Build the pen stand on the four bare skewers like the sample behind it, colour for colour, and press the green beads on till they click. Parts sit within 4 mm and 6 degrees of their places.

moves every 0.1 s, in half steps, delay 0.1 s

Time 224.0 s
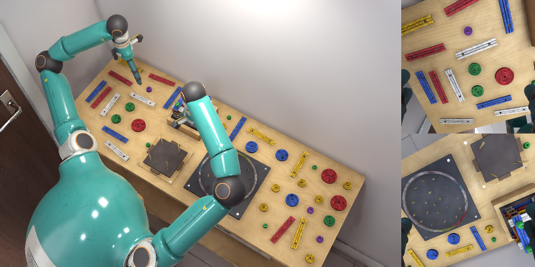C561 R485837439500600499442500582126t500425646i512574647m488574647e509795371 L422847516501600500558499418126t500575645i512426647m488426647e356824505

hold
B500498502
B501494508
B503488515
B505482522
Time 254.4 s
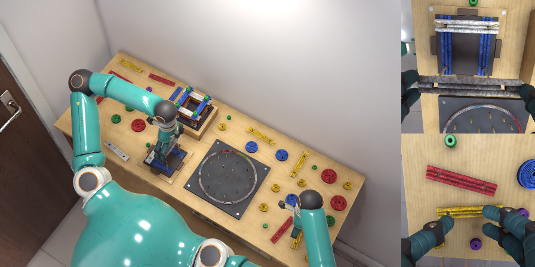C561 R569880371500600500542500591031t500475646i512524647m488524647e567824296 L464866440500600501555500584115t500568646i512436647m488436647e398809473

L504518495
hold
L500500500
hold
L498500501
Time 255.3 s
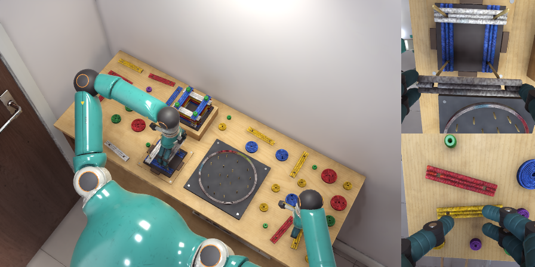C561 R569880371500600500542500591031t500475646i512524647m488524647e567824296 L463870440500600500555500584115t500568646i512436647m488436647e397810473

L495508503
L498512501
L500514500
L499516498
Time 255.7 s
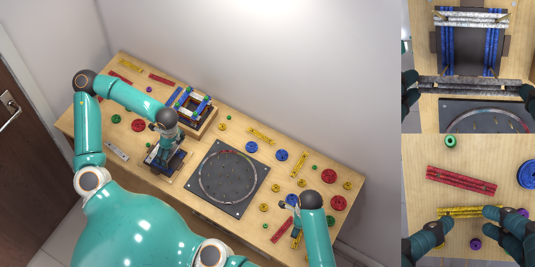C561 R569880371500600500542500591031t500475646i512524647m488524647e567824296 L463873440500600500555500584115t500568646i512436647m488436647e396812474

L499528498
L500544500e506514506
L500560500e509520509
L500568500e510526510
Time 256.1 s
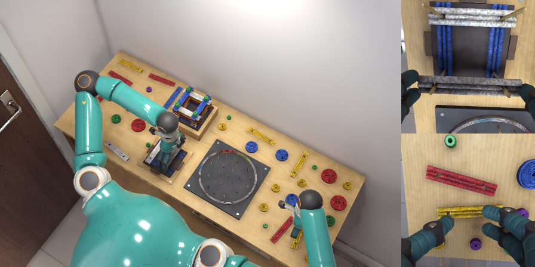C561 R569880371500600500542500591031t500475646i512524647m488524647e566824296 L463884440500600500555500584115t500568646i512436647m488436647e397815475

L500554500
L499534498
L499514498
hold
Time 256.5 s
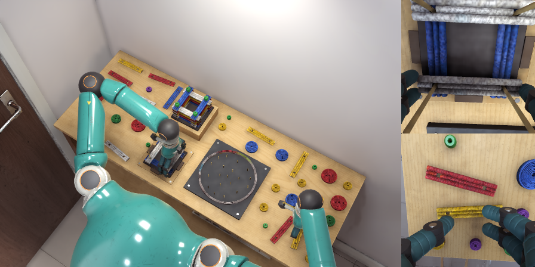C561 R569880371500600500542500591031t500475646i512524647m488524647e567824296 L463890440500600501555500584115t500568646i512436647m488436647e399819477

hold
Lt500495501i500504501m500505501
L498498501t500501500i500500501m500500501
L498488501t500501500i500498500m500498500
L498480501t500502500i500497500m500497500
L485476506t500503500i500496500m500496500
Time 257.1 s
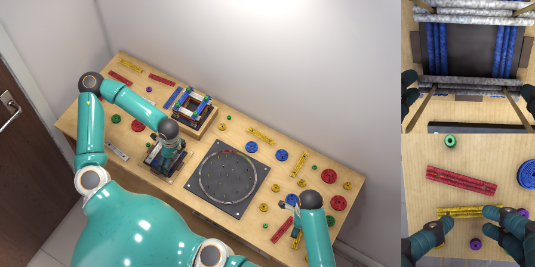C561 R569880371500600500542500591031t500475646i512524647m488524647e567824296 L462887440500600500555500584120t500571645i512433647m488433647e398818476

L468478517t500505500i500494500m500493500
L443484533t500503500m500495500
L423488546
L413492554t500499500
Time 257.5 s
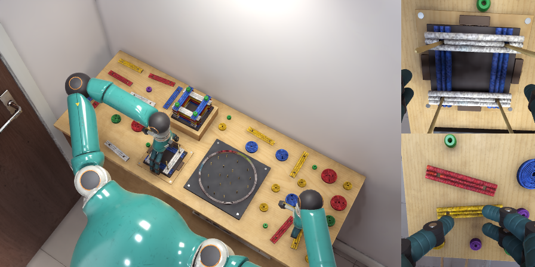C561 R569880371500600500542500591031t500475646i512524647m488524647e566824296 L448884448500600500555499584126t500574645i512428647m488427646e381818474

L413494558
L413496563
L415496566
L420498571
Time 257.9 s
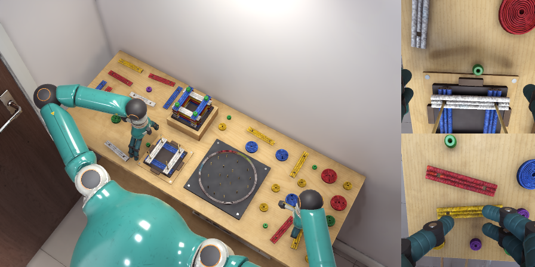C561 R569880371500600500542500591031t500475646i512524647m488524647e566824296 L429883462501600500555500584126t500573645i512428647m488427647e356821463

L421498572
L423500576
L426500577
L429500579501502502500
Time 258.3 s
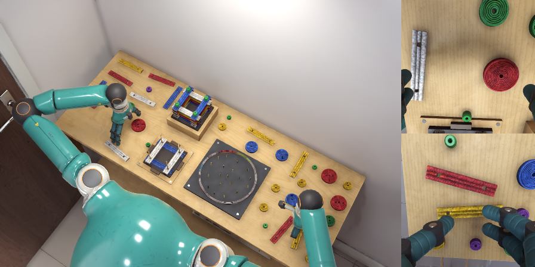C561 R569880371500600500542500591031t500475646i512524647m488524647e566824296 L414883477500600500555500584126t500574645i512428647m488427647e343823452

L430500581
L434500584
L437500584
L438502588
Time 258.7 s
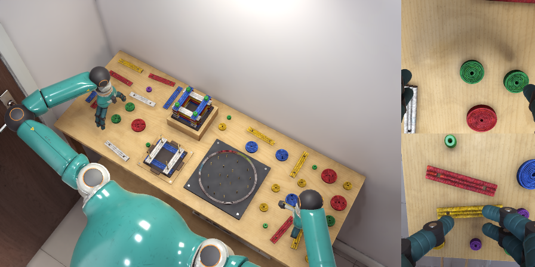C561 R569880371500600500542500591031t500475646i512524647m488524647e566824296 L399883495500600500555500583126t500574645i512428647m488427647e340823449

L441502589
L448502585
L456502578
L471500559
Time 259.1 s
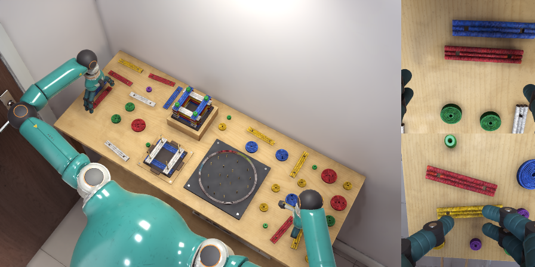C561 R569880371500600500542500591031t500475646i512524647m488524647e566824296 L386883515500600500555500583126t500574645i512428647m488427647e343824453

L483500536
L493500517
hold
hold
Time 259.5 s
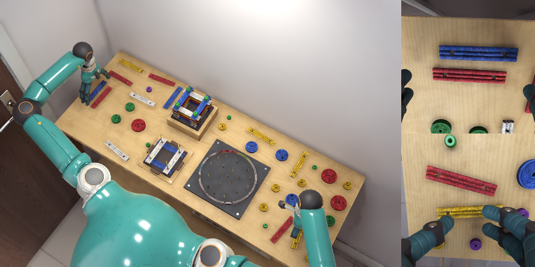C561 R569880371500600500542500591031t500475646i512524647m488524647e567824296 L384883518500600500555500583126t500574645i512428647m488427647e345824455

hold
L504508500
L508518498500502500500
L510536497
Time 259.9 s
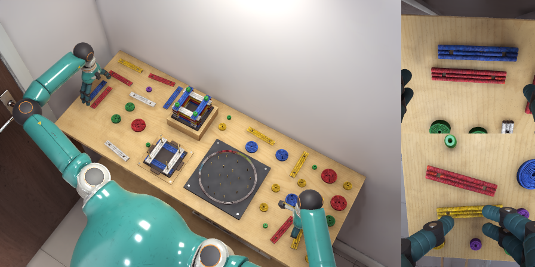C561 R569880371500600500542500591031t500475646i512524647m488524647e567824296 L385886518500600500556500583126t500574645i512428647m488427647e345825455

L508548498500502500500
L504548498
L502538499
L500524500
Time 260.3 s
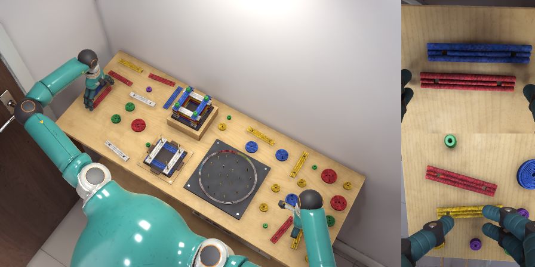C561 R569880371500600500542500591031t500475646i512524647m488524647e567824296 L386895518500600500557500582126t500574645i512428647m488427647e346826456

L500514500
hold
hold
Lt500495500i500504499m500505500
Lt500494500
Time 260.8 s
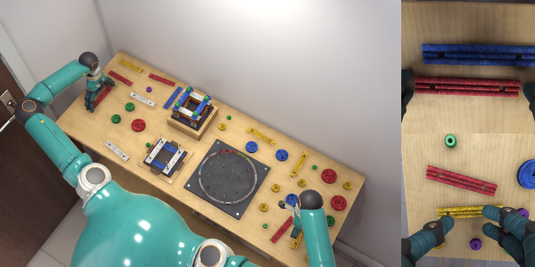C561 R569880371500600500542500591031t500475646i512524647m488524647e567824296 L386896518500600500557500582126t500573645i512428647m488428646e346826456

Li500505500m500505500
Lt500495501i500506500m500506500
Lt500495501i500506501m500506501
Lt500495501i500506501m500507501
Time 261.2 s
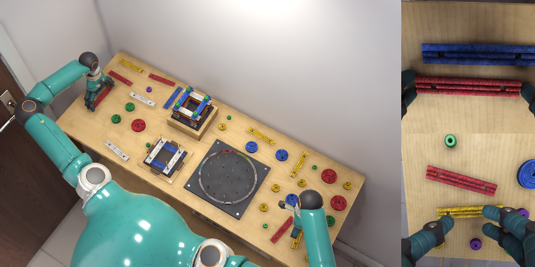C561 R569880371500600500542500591031t500475646i512524647m488524647e567824296 L386896518500600501557499582118t500569645i512434646m488433646e346826456

Lt500500501i500501501m500507501
hold
Lt500496502i500503501m500503501
Lt500491502i500506501m500503501
Lt500487503i500509502m500506502
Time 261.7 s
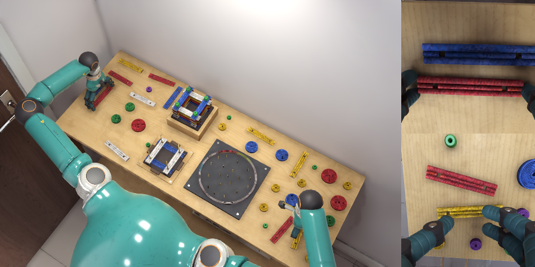C561 R569880371500600500542500591031t500475646i512524647m488524647e567824296 L386896518500600500557500582117t500569645i512435647m488435646e346826456

L498492501m500507502
L501476497498502501500t500489502m500508502
L515458485500506500500
L533446468500514500500
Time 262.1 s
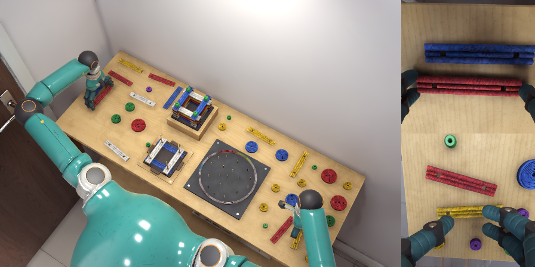C561 R569880371500600500542500591031t500475646i512524647m488524647e567824296 L387892517500600500558500582115t500567646i512435647m488435647e345825455

L552446454500530500500
L566454441500542500500
L571462434498548501500
L574466430497550499500
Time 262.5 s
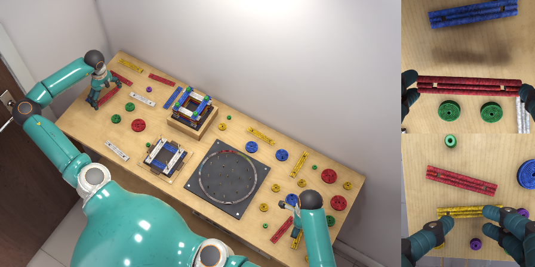C561 R569880371500600500542500591031t500475646i512524647m488524647e567824296 L401881504499600501579500561115t500567646i512435647m488435647e345824455

L576470429497550499500
L574474430499550498500
L574476430499550498500
L576478429497550499500e538492527
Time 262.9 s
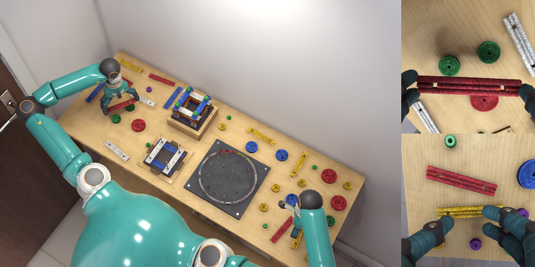C561 R569880371500600500542500591031t500475646i512524647m488524647e567824296 L418874489500600501596500527115t500567646i512435647m488435647e350823459

L576480429498548501500
L577480429500548500500
L576484429497550499500
L576484429497550499500
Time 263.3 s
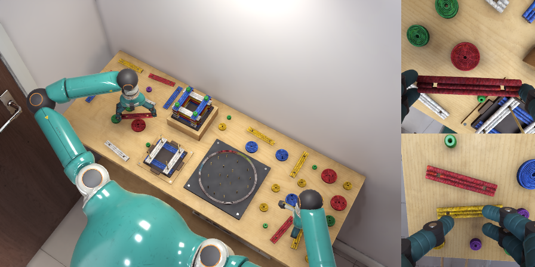C561 R569880371500600500542500591031t500475646i512524647m488524647e567825296 L433871475499600501600501494115t500567646i512435647m488435647e361821466

L576486429499548498500
L576488429499548498500
L572494431498542501500e585488527
L565500440498534501500
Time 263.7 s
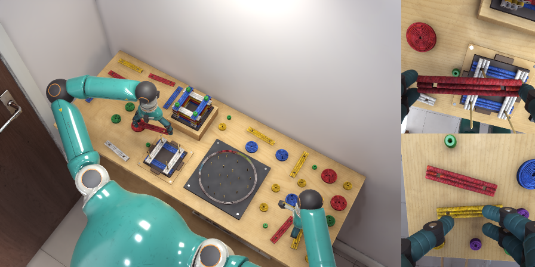C561 R569880371500600500542500591031t500475646i512524647m488524647e567825296 L451868458499600500589501455115t500567646i512435647m488435647e379819474

L545506457499522498500
L524510478499510498500
L509508491
hold
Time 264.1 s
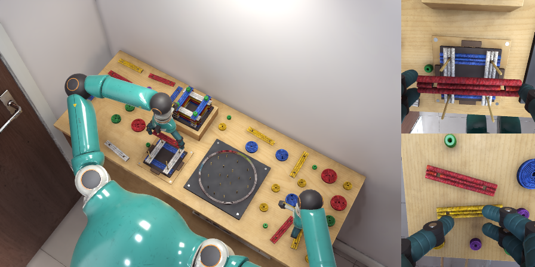C561 R569880371500600500542500591031t500475646i512524647m488524647e567825296 L458869452499600500584501446115t500567646i512435647m488435647e388819476

hold
hold
L504504507
L507506512500502500500
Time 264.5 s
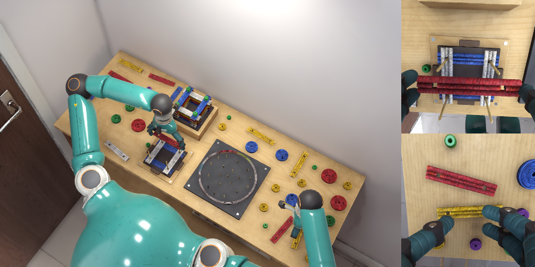C561 R569880371500600500542500591031t500475646i512524647m488524647e567825296 L459870453500600500584500446115t500567646i512435647m488435647e388820476

L506506511
L505506509
L503508505
L500510500
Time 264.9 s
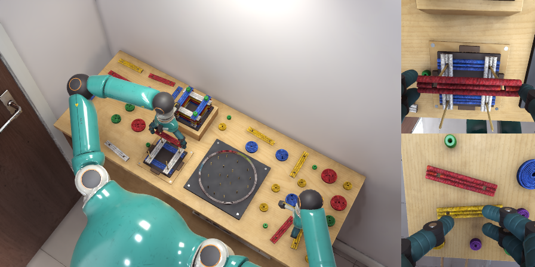C561 R569880371500600500542500591031t500475646i512524647m488524647e567825296 L459871454500600500584500445115t500567646i512435647m488435647e389821476

L499514498
L498518501
L498526501
L500538500
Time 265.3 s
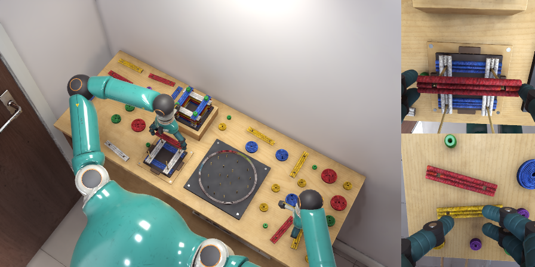C561 R569880371500600500542500591031t500475646i512524647m488524647e567825296 L459876454500600500584500445115t500567646i512435647m488435647e388823477

L500552500
L500560500e498518505
L499548498
L500528500
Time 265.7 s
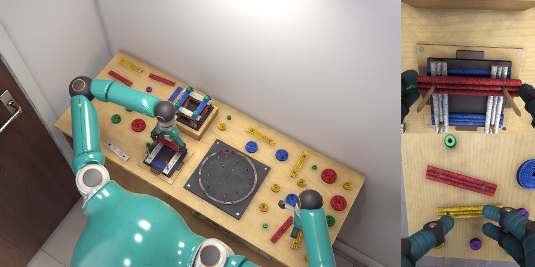C561 R569880371500600500542500591031t500475646i512524647m488524647e566824296 L459887454499600500584500445115t500567646i512435647m488435647e389827478

L500514500
hold
hold
L500498500t500494501i500507501m500507501
L500494500t500498501i500502501m500502501
